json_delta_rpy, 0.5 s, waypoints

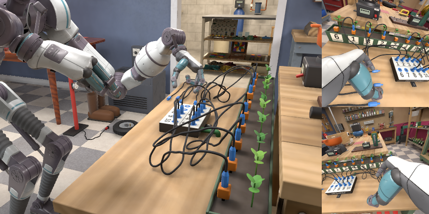R 702 -296 197, 17 62 -76, 97 -25 1, 50, tips 21 9 154, 21 106 155, 9 55 93. L 770 204 62, -6 -67 -74, -96 -17 23, 43, tips 22 -14 151, 22 -101 150, 9 -54 93. Base. Camera 1085 -856 409, -35 86 -37, 93 37 0

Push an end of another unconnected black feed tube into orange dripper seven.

{"right": {"position": {"x": 0.3, "y": -0.9, "z": -0.5}, "grip": 0.43, "thumb": {"thumb_x": 0.5, "thumb_y": -0.4, "thumb_z": -0.5}, "middle": {"middle_x": 0.0, "middle_y": 0.1, "middle_z": -0.6}}, "left": {"position": {"x": 31.6, "y": 1.8, "z": -5.0}, "rotation": {"roll": 0.3, "pitch": -6.2, "yaw": -14.6}, "grip": 0.19, "thumb": {"thumb_x": 2.1, "thumb_y": -14.0, "thumb_z": -17.5}, "index": {"index_x": 2.4, "index_y": 12.6, "index_z": -15.2}, "middle": {"middle_x": 0.0, "middle_y": -0.1, "middle_z": -0.6}}, "base": {"forward": 0.0, "left": -0.1, "turn_left": 0.0}}
